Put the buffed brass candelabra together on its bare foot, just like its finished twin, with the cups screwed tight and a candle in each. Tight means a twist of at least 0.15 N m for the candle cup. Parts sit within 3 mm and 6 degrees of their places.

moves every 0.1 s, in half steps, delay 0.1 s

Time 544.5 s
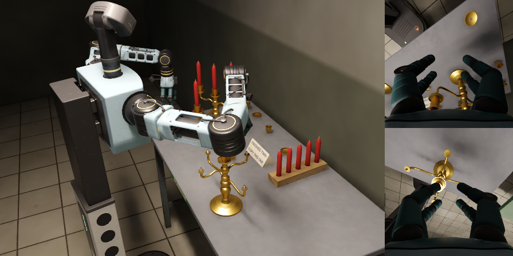C530 R531681554500600500572500430029t519478631i519522631m481522631r481478631e515638480 L458716697500600499511501599049t518533631i519467631m481467631r481533631e384644688

R578470484 L441604587504436498500
R578470484 L434604580502434499500
R574472485 L430606573502434499500
R567474486 L434610563502436499500
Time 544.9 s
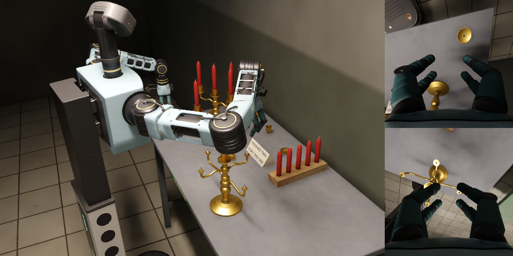C530 R543676552500600500572500430029t519478631i519522631m481522631r481478631e516637482 L450732710500600499477501597049t518533631i519467631m481467631r481533631e383647687

R559478486 L441610555503440501500e525520504
R544482489 L457598538503450501500
R532488492 L474576523504460498500
R519492494 L486548512
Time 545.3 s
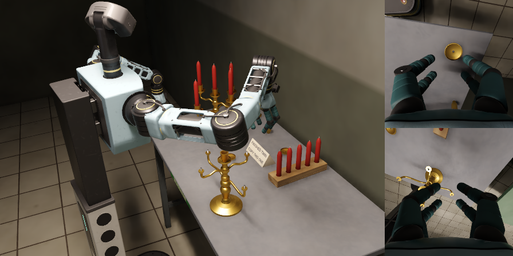C530 R552673550500600500572500430029t519478631i519522631m481522631r481478631e518637484 L441748718500600499449501586049t518533631i519467631m481467631r481533631e387650688

L493524504502486499500
hold
hold
hold
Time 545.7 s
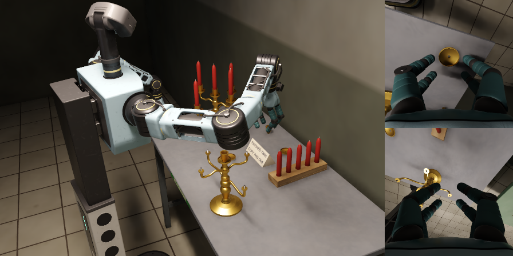C530 R554672550500600500572500431029t519478631i519522631m481522631r481478631e518637485 L440753719500600500442500581049t518533631i519467631m481467631r481533631e388651688

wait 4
L500498500
R498500496
hold
hold
L498512496
L497526495
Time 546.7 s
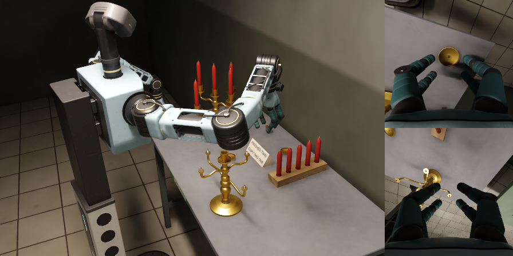C530 R554672550500600500572500431029t519478631i519522631m481522631r481478631e518637484 L440753720500600500442500581049t518533631i519467631m481467631r481533631e388651688

L497544495
L497552495
L498550496
L498540496502500499500
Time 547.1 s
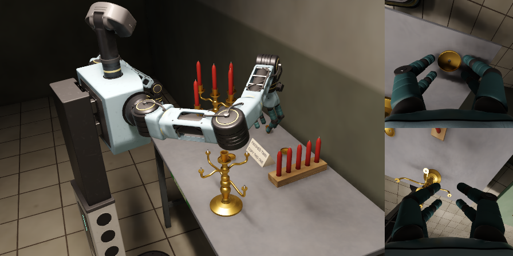C530 R554673550500600500572500430029t519478631i519522631m481522631r481478631e518637484 L440761719500600500442500581049t518533631i519467631m481467631r481533631e392654688

L498526496
hold
hold
hold
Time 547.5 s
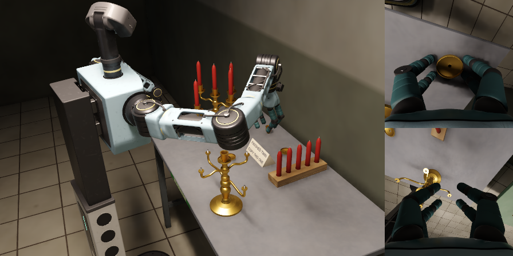C530 R554672550500600500572500431029t519478631i519522631m481522631r481478631e518637484 L440764719500600500442500581049t518533631i519467631m481467631r481533631e393656688

hold
Lt500495500i500505500m500505500r500495500
hold
Lt500495500m500505500r500495500
Lt500495500i500505500m500505500r500495500
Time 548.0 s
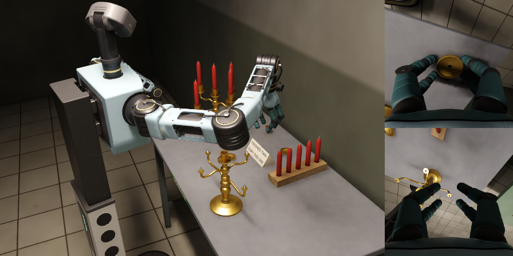C530 R554673550500600500572500430029t519478631i519522631m481522631r481478631e518637484 L440764719500600500442500581042t518529631i519470631m481471631r481529631e393656688

Lt500495500i500505500m500505500r500495500
Lt500495500i500505500m500505500r500495500
Lt501500500i500505500m500500499r500499500
Lt500497499i500503499m500504499r500496499
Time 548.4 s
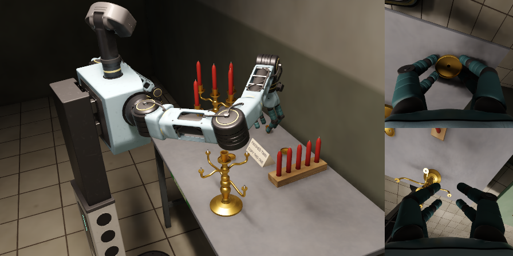C530 R554673550500600500572500430029t519478631i519522631m481522631r481478631e518637485 L440764719500600500442500581036t519526631i519473631m481473631r481526632e393656688

R497498499 Lt500492498i500511497m500512497r500488497
Lt500487496i500518494m500519494r500481494
L499490498t500487496i500520494m500521493r500479493
L502474492
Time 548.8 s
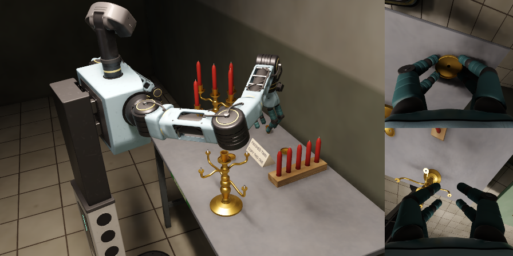C530 R554672550500600500572500431029t519478631i519522631m481522631r481478631e518637485 L440764719500600500442500581032t519524630i519475631m481475631r481524631e393656688

L512450475
L525428450
L538414424
L550410404
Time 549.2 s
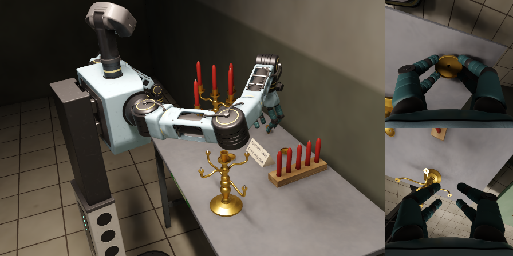C530 R554672550500600500572500430029t519478631i519522631m481522631r481478631e518637484 L443755713501600501442500581032t519523630i519475631m481475631r481524631e388652688

L557414391
L562418384e501480502
L563422378e516480505
L562426377
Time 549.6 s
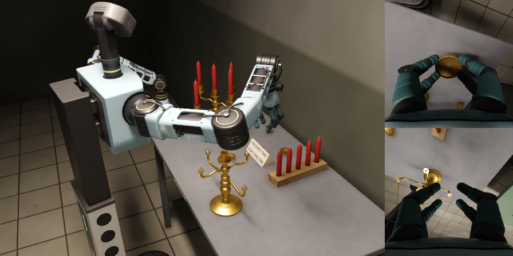C530 R554672550500600500572500430029t519478631i519522631m481522631r481478631e518636484 L452742697501600501442500581032t519523630i519475631m481475631r481524631e386648688

L563428374
L563430374
L563432374
L562432372498500501500
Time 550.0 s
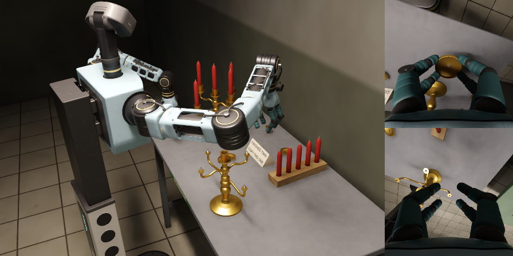C530 R554672550500600500572500431029t519478631i519522631m481522631r481478631e518637484 L462732678501600501442499581032t519523630i519475631m481475631r481524631e392646689

L560432373e582484503
L559432371e593478499
L558432372
L558432372
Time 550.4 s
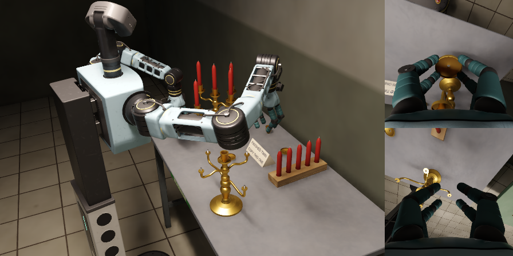C530 R554672550500600500572500431029t519478631i519522631m481522631r481478631e518636484 L472721659500600501441499581032t519523630i519475631m481475631r481524631e405643689

L558432372
L555432372
L555432372e612472463
L554432370e616468450
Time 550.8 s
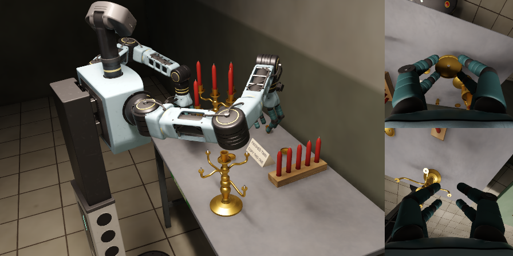C530 R554672550500600500572500431029t519478631i519522631m481522631r481478631e518636484 L481711639500600501441499581032t519523630i519475631m481475631r481524631e422640686

L554432370
L552432371
L549434370
L550436367
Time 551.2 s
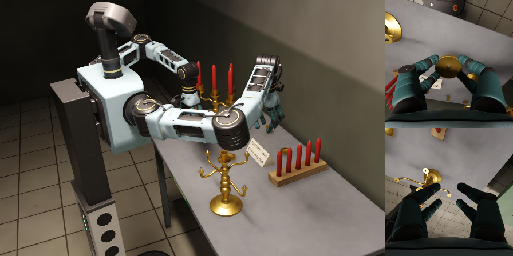C530 R554672550500600500572500430029t519478631i519522631m481522631r481478631e518637484 L490701620500600501441499581032t519523630i519475631m481475631r481524631e439635676

L549444366e597476406
L553454364e590478398
L549478370
L543508383
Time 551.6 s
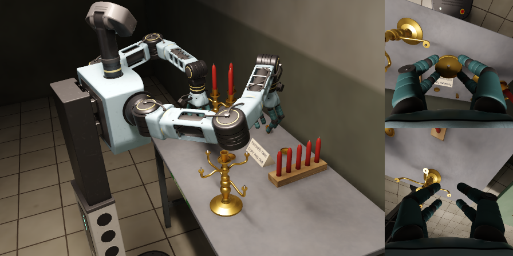C530 R554672549500600500572500431029t519478631i519522631m481522631r481478631e518636484 L498693599499600501442499581032t519523630i519475631m481475631r481524631e454632661

L533534411
L519550444
L510548472i501519494m501520494r501480494
L501534490i501519494m501520494r501480494
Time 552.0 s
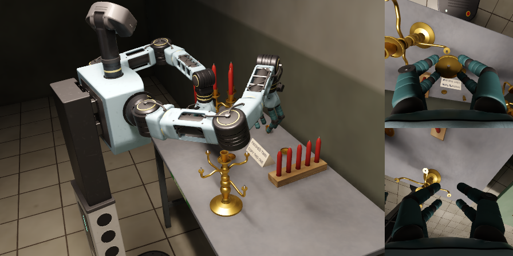C530 R554673549500600500572500430029t519478631i519522631m481522631r481478631e518636484 L502699587499600501442499581032t519523630i519475631m481475631r481524631e461635651

Li501519494m501520494r501480494
L497506499499498498500i501519494m501520494r501480493
Li501519494m501520494r501480493
Li501519494m501520493r501480493
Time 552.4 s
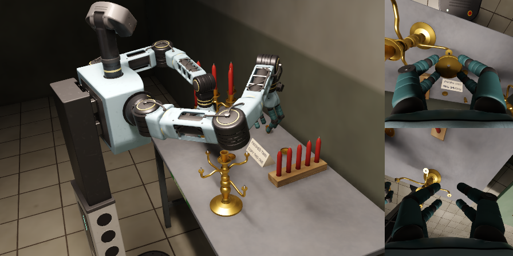C530 R554672550500600500572500431029t519478631i519522631m481522631r481478631e518636484 L503701587500600500441500581032t519523630i519475631m481475631r481524631e461637651

Li501519494m501520493r501480493
Li501519494m501520493r501480493
Li501519494m501520493r501480493
Li502519494m502520494r502480493
Li502519494m502520494r502480493
Li502519494m502520493r502480493
Li502519494m502520493r502480493
Li502519494m502520493r502480493
Li502519494m502520493r502480493
L496500505i502519494m502520493r502480493
Li502519494m502520493r502480493
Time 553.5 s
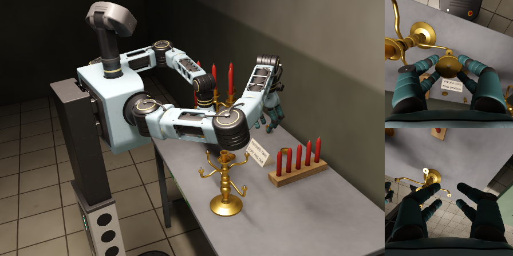C530 R554672549500600500572500430029t519478631i519522631m481522631r481478631e518636484 L503701587500600500441500581032t519523630i519475631m481475631r481524631e461637651

Li502519494m502520493r502480493
Li502519494m502520493r502480493
Li502519494m502520493r502480493
Lt499489497i502519494m502520493r502480493
Li502519494m502520493r502480493
L496500500i502519494m502520493r502480493
L496510500i502519494m502520494r502480493
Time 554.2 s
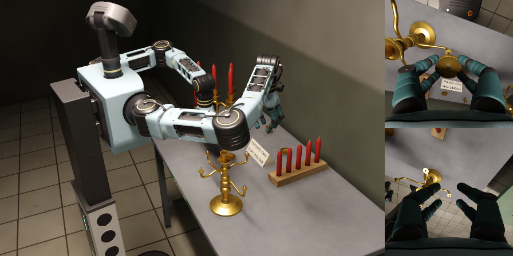C530 R554673549500600500572500430029t519478631i519522631m481522631r481478631e518636484 L503702587500600500441500581032t519524630i519475631m481475631r481524631e461637651

L496524500i502519494m502520494r502480493
L496538502499500498500i502519494m502520494r502480493
L498548501i502519494m502520493r502480493
L498552501i502519494m502520493r502480493e503518496
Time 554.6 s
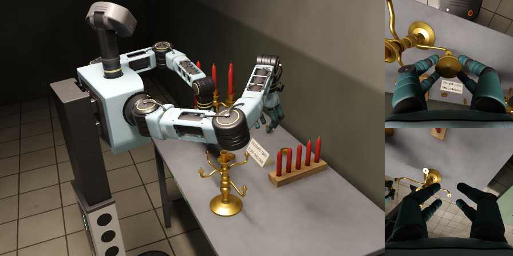C530 R554672549500600500572500430029t519478631i519522631m481522631r481478631e518636484 L502706587500600500441500581032t519524630i519475631m481475631r481524631e461639651

L496552502i502519494m502521493r502480493
L496544500i502519494m502520493r502480493
L496536502i502519494m502520493r502480493
L496524502i502519494m502520493r502480493
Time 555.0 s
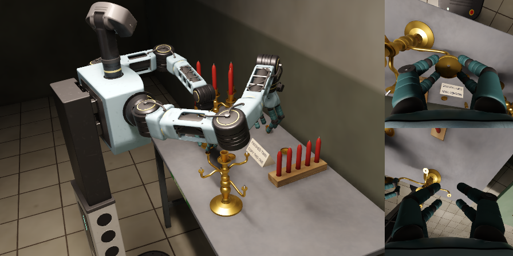C530 R554672549500600500572500430029t519478631i519522631m481522631r481478631e518637484 L502714587500600500441500581032t519524630i519475631m481475631r481524631e461642650

L497516504i502519494m502520493r502480493
L495508503i502519494m502520493r502480493
L494504501i502519494m502520493r502480493
L496500497i502519494m502520493r502480493
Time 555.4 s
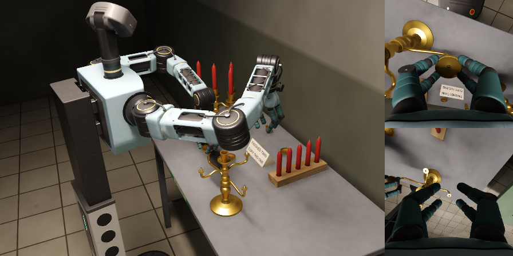C530 R554672550500600500572500431029t519478631i519522631m481522631r481478631e518637484 L502716588501600500441500581032t519524630i519475631m481475631r481524631e461643650

L498500496i502519494m502520493r502480493
L501500497i502519494m502520493r502480493
L503500501i502519494m502520493r502480493
L499500503i502519494m502520493r502480493
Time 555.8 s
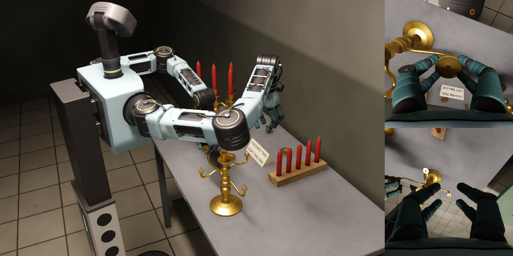C530 R554672549500600500572500430029t519478631i519522631m481522631r481478631e518637484 L503716587501600500441500581032t519524630i519475631m481475631r481524631e462643650

L496502505i502519494m502520493r502480493
L495506503i502519494m502520493r502480493
L496510500i502519494m502520493r502480493
L497514499i502519494m502520493r502480493
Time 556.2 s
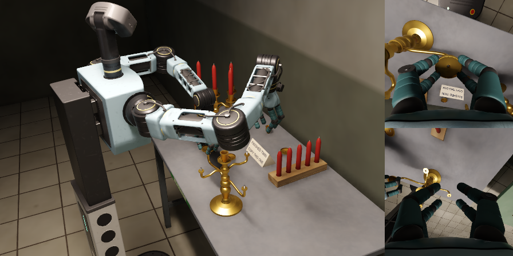C530 R554672549500600500572500430029t519478631i519522631m481522631r481478631e518637484 L502717588501600500441500581032t519524630i519475631m481475631r481524631e462643650

L497514499i502519494m502520493r502480493
Li502519494m502520493r502480493
L496506500i502519494m502520493r502480493
Li502519494m502520493r502480493
